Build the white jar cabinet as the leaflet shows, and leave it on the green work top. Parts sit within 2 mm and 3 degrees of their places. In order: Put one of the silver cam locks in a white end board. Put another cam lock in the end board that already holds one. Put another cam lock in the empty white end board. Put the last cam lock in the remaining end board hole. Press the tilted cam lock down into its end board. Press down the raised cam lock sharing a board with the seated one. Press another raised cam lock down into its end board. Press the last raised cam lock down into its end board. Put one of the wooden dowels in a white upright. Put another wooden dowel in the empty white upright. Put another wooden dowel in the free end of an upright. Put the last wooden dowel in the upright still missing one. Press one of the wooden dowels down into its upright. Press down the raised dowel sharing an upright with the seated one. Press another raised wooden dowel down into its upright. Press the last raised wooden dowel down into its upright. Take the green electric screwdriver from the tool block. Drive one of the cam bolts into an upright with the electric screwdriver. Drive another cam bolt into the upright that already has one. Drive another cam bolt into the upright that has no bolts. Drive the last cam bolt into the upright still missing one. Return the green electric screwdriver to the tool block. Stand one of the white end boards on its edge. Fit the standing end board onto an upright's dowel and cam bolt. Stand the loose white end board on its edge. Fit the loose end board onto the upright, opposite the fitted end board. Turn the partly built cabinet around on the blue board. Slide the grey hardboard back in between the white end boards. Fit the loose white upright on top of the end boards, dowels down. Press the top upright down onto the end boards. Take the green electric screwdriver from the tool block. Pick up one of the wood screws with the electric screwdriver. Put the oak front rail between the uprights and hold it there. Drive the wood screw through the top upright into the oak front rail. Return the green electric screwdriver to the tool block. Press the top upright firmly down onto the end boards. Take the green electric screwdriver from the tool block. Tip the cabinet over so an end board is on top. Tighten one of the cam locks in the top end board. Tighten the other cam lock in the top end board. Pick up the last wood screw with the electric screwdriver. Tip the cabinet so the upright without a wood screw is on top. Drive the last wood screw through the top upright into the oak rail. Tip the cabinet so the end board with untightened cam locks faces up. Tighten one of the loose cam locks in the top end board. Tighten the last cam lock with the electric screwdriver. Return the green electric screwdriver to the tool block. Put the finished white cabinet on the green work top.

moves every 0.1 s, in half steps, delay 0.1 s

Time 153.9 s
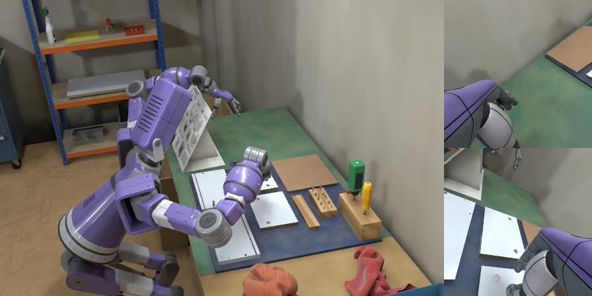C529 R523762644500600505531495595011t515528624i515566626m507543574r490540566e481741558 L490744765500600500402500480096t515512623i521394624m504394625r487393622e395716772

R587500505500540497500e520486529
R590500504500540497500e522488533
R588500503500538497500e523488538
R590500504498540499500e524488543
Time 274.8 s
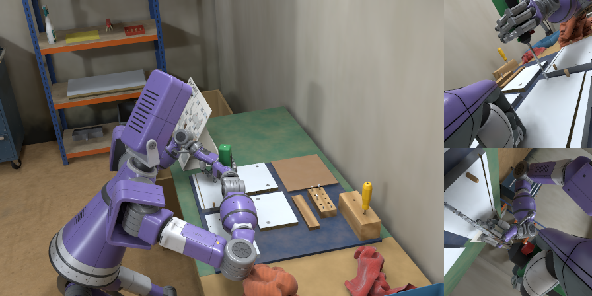C529 R496743654546508588411503546000t514543620i520556620m503548622r488552618e499747528 L477778683525594475419534548000t521456580i518455623m506456574r490460566e388780695

R502516501
hold
R502516501
hold
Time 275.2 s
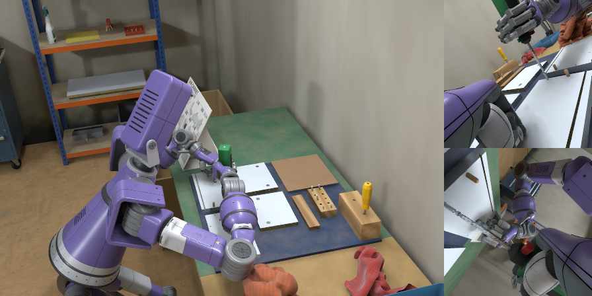C529 R496743654546508588411503546000t514543620i520556620m504548622r488552618e499747528 L477778683525594475419534548000t521456580i518455623m506456574r490460566e388780695

R503518500
hold
hold
hold
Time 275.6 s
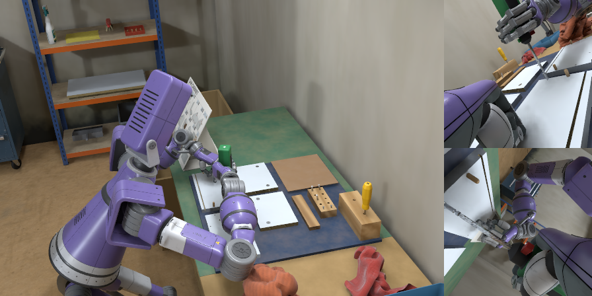C529 R496743654546507588411503546000t514543620i520556620m504548622r488552618e499747528 L477778683525594475419534548000t521456580i518455623m506456574r490460566e388780695

R503518503
hold
R503518500
R503518500 Li502512494
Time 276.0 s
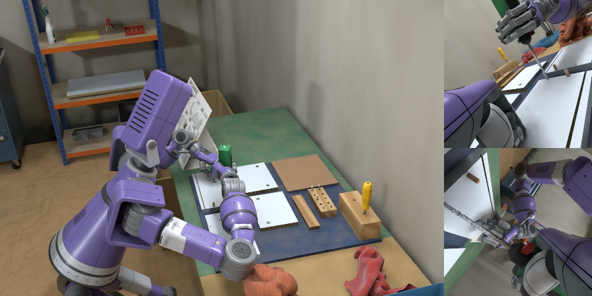C529 R496743654546508589411503546000t514543620i520556620m504548622r488552618e499747529 L477778683525594475419534548000t521456580i518455623m506456574r490460566e388780695

hold
hold
R503520500
hold
